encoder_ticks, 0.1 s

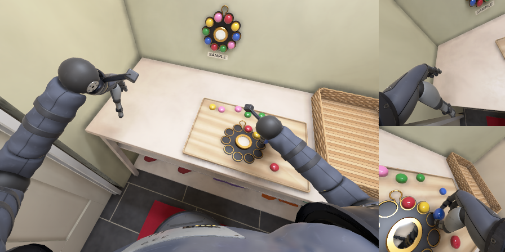R joints 2 41 -21 115 1 -101 93, 421 -375 857, 1 0 -100, 39 -92 1, 17, tips 15 25 125, 15 68 126, 7 45 63, -10 41 56, -22 42 51. L joints 43 34 -38 118 30 -98 46, 536 170 1046, 0 0 -100, -100 0 0, 96, tips 15 12 123, 21 -106 124, 4 -106 125, -13 -107 122, -28 -104 102. Torso joints 782. Camera 120 -9 1480, 55 -7 -83, -13 -99 0
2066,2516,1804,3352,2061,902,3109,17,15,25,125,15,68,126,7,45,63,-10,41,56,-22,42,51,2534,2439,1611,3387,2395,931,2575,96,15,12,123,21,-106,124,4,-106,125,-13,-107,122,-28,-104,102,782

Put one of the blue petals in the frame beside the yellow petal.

2061,2500,1787,3336,2044,916,3114,2,16,37,122,17,56,123,7,45,62,-11,42,56,-21,42,51,2534,2438,1611,3387,2394,931,2575,96,15,12,123,21,-106,124,4,-106,125,-13,-107,122,-28,-104,102,782
